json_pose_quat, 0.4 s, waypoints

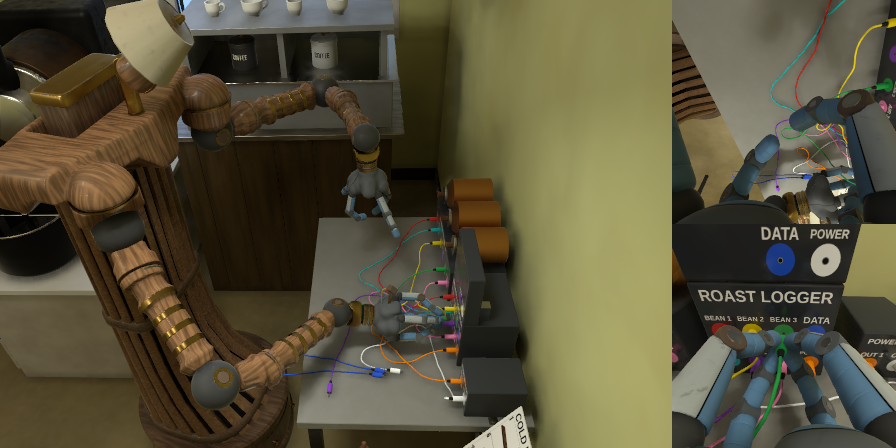R 847 7 119, 94 30 -13, 13 -71 -70, 8, tips 0 -18 179, 13 0 179, 0 10 178, -14 1 178. L 575 283 221, 5 -4 -100, 64 77 0, 24, tips 0 22 163, 146 0 157, 0 -22 163, -146 0 158. Base. Camera 950 -1029 1328, -27 72 -64, 95 31 -5
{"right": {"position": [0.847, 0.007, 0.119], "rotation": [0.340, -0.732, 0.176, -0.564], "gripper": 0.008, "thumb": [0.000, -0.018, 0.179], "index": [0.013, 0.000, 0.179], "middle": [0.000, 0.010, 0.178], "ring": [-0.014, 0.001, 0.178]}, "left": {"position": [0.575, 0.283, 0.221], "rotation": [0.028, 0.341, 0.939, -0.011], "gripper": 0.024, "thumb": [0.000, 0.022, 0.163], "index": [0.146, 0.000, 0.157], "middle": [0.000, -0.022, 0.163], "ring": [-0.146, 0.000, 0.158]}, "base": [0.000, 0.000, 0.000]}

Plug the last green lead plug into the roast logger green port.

{"right": {"position": [0.861, 0.011, 0.110], "rotation": [0.345, -0.728, 0.172, -0.568], "gripper": 0.000, "thumb": [0.000, -0.007, 0.173], "index": [-0.004, 0.000, 0.169], "middle": [0.000, -0.005, 0.169], "ring": [0.002, 0.000, 0.169]}, "left": {"middle": [0.000, -0.021, 0.164]}}
